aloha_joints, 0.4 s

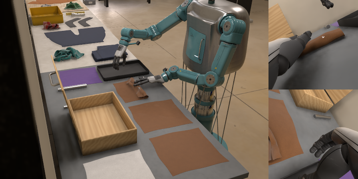R joints 46 28 -36 86 48 -70 -5, 570 -174 949, 0 0 -100, 82 58 0, 53, tips 15 13 124, 21 81 125, 4 81 125. L joints 20 8 -67 87 -48 -59 99, 448 -40 823, 48 -25 -84, -88 -15 -46, 29, tips 56 -104 74, 27 -143 97, 4 -153 103. Torso joints 372. Base. Camera 1080 1492 1736, -30 -82 -48, -94 34 0
[0.344, 0.132, -1.172, 1.511, -0.846, -1.032, 1.729, 0.30, 0.056, -0.104, 0.074, 0.027, -0.143, 0.097, 0.004, -0.153, 0.103, 0.806, 0.491, -0.623, 1.506, 0.839, -1.218, -0.090, 0.55, 0.015, 0.013, 0.124, 0.021, 0.081, 0.125, 0.004, 0.081, 0.125, 0.372, 0.000, 0.000, 0.000]

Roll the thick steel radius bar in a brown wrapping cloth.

[0.354, 0.124, -1.166, 1.480, -0.831, -1.010, 1.735, 0.30, 0.056, -0.104, 0.074, 0.027, -0.143, 0.097, 0.004, -0.151, 0.102, 0.806, 0.491, -0.623, 1.507, 0.838, -1.219, -0.089, 0.55, 0.015, 0.013, 0.124, 0.021, 0.081, 0.125, 0.004, 0.081, 0.125, 0.372, 0.000, 0.000, 0.000]
